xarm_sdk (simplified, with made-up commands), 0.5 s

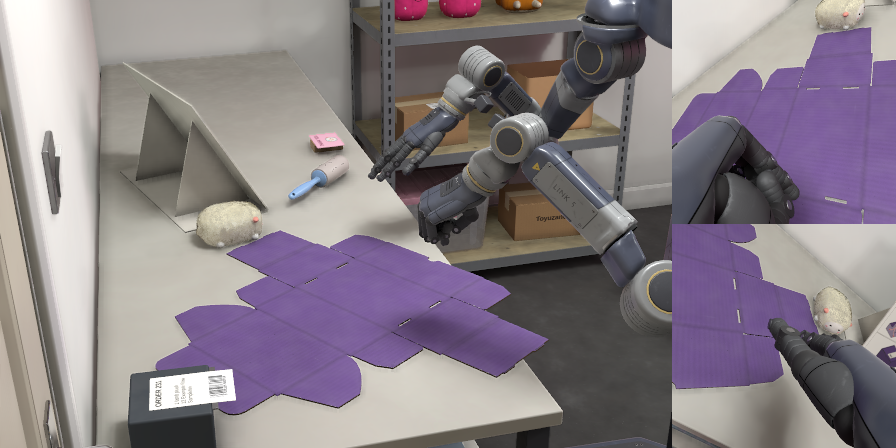R 426 -245 126, 0 0 -100, 100 0 0, 32, tips 66 96 79, 26 137 104, 5 149 107, -17 139 104, -38 119 91. L 476 63 143, -11 -23 -97, -95 32 3, 0, tips 21 -44 80, 17 -47 124, 6 -43 75, -10 -40 66, -22 -39 60. Base. Camera 873 1368 792, -15 -90 -41, -98 18 -3
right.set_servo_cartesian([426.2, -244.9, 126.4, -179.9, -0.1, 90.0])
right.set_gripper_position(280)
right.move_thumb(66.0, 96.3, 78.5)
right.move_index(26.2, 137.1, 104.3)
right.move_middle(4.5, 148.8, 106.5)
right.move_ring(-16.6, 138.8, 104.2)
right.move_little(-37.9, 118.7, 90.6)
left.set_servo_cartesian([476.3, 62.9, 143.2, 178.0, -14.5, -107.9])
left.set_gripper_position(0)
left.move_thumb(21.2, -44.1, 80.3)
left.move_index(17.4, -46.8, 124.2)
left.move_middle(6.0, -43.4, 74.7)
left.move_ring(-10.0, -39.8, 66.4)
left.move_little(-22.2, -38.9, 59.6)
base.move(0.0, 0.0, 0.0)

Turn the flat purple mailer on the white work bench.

right.set_servo_cartesian([426.2, -245.0, 126.3, -179.9, -0.1, 90.0])
right.set_gripper_position(0)
right.move_thumb(33.9, 57.1, 87.4)
right.move_index(17.0, 54.3, 126.4)
right.move_middle(5.7, 44.0, 81.0)
right.move_ring(-10.4, 40.7, 84.7)
right.move_little(-25.1, 42.9, 85.2)
left.set_servo_cartesian([476.3, 62.7, 143.2, 178.0, -14.5, -107.9])
left.move_thumb(21.1, -43.9, 80.2)
left.move_index(17.7, -47.4, 124.7)
left.move_middle(6.0, -42.8, 74.5)
left.move_ring(-10.1, -39.5, 66.7)
left.move_little(-22.2, -38.9, 59.5)
base.move(0.0, -0.1, 0.0)
